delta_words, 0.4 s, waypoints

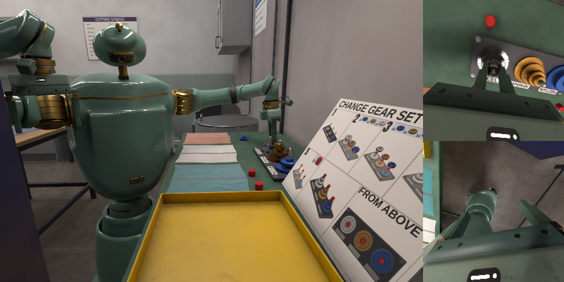R -401 102 557, 0 100 0, -81 0 -58, 110. L 259 239 954, 10 99 2, 4 1 -100, 24. Base. Camera 322, 0 26 97, 100 1 0

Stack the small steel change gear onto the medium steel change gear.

R near 1 L left 1 down 4 near 2 tipaway 0 open 14 B500500500
